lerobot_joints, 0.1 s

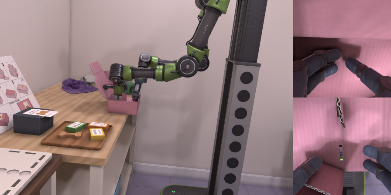R joints -7 -7 101 43 -81 89, 451 -97 43, 18 7 -98, 3 -100 -7, 58, tips 0 -38 146, 12 38 146, -12 38 147. L joints -5 11 74 54 -83 91, 519 57 21, -2 -23 -97, 3 -97 23, 8, tips 0 14 146, 12 -11 146, -12 -13 146. Torso joints 747. Base. Camera 310 1495 414, 4 -97 -22, -99 -6 8
{"right_j1.pos": -6.6, "right_j2.pos": -6.9, "right_j3.pos": 100.5, "right_j4.pos": 43.2, "right_j5.pos": -81.4, "right_j6.pos": 89.1, "right_grip.pos": 46, "right_thumb_x.pos": 0.0, "right_thumb_y.pos": -37.9, "right_thumb_z.pos": 145.6, "right_index_x.pos": 11.5, "right_index_y.pos": 37.5, "right_index_z.pos": 146.4, "right_middle_x.pos": -11.5, "right_middle_y.pos": 37.7, "right_middle_z.pos": 146.5, "left_j1.pos": -5.4, "left_j2.pos": 10.9, "left_j3.pos": 74.0, "left_j4.pos": 53.9, "left_j5.pos": -82.7, "left_j6.pos": 91.1, "left_grip.pos": 7, "left_thumb_x.pos": 0.0, "left_thumb_y.pos": 13.6, "left_thumb_z.pos": 145.8, "left_index_x.pos": 11.5, "left_index_y.pos": -10.7, "left_index_z.pos": 146.2, "left_middle_x.pos": -11.5, "left_middle_y.pos": -13.1, "left_middle_z.pos": 146.2, "t1.pos": 747.4, "forward.pos": 0.0, "left.pos": 0.0, "turn_left.pos": 0.0}

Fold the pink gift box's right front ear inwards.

{"right_j1.pos": -12.2, "right_j2.pos": -9.3, "right_j3.pos": 104.1, "right_j4.pos": 37.8, "right_j5.pos": -76.6, "right_j6.pos": 100.8, "right_grip.pos": 47, "right_thumb_x.pos": 0.0, "right_thumb_y.pos": -38.8, "right_thumb_z.pos": 146.0, "right_index_x.pos": 11.5, "right_index_y.pos": 37.9, "right_index_z.pos": 146.4, "right_middle_x.pos": -11.5, "right_middle_y.pos": 38.0, "right_middle_z.pos": 146.6, "left_j1.pos": -5.2, "left_j2.pos": 11.9, "left_j3.pos": 70.5, "left_j4.pos": 54.1, "left_j5.pos": -82.5, "left_j6.pos": 89.8, "left_grip.pos": 23, "left_thumb_x.pos": 0.0, "left_thumb_y.pos": 13.3, "left_thumb_z.pos": 145.7, "left_index_x.pos": 11.5, "left_index_y.pos": -17.0, "left_index_z.pos": 149.7, "left_middle_x.pos": -11.5, "left_middle_y.pos": -48.4, "left_middle_z.pos": 152.1, "t1.pos": 746.3, "forward.pos": 0.1, "left.pos": 0.0, "turn_left.pos": 0.0}
